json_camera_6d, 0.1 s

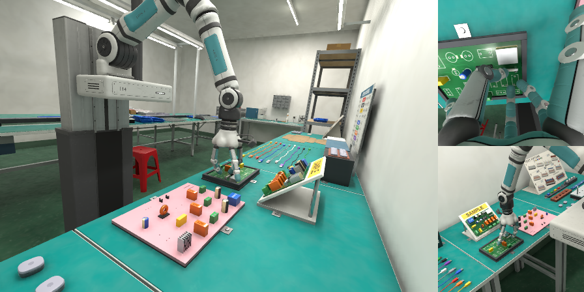R 20 87 717, -9 97 21, -100 -8 -2, 23, tips 0 -21 147, 112 -37 129, 11 16 147, -12 15 147, -113 -37 129. Base. Camera 275, 9 -97 -22
{"arm": {"position": [0.020, 0.087, 0.717], "rotation": [0.005, 0.216, -0.976, -0.996, -0.082, -0.023], "gripper": 0.023, "thumb": [0.000, -0.021, 0.147], "index": [0.112, -0.037, 0.129], "middle": [0.011, 0.016, 0.147], "ring": [-0.012, 0.015, 0.147], "little": [-0.113, -0.037, 0.129]}, "base": [0.000, 0.000, 0.000]}

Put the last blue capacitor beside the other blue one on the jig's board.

{"arm": {"position": [0.020, 0.085, 0.717], "rotation": [0.005, 0.215, -0.977, -0.996, -0.085, -0.023], "gripper": 0.022, "thumb": [0.000, -0.019, 0.147], "index": [0.112, -0.036, 0.129], "middle": [0.011, 0.016, 0.147], "ring": [-0.012, 0.016, 0.147], "little": [-0.113, -0.037, 0.129]}, "base": [0.000, 0.000, 0.000]}
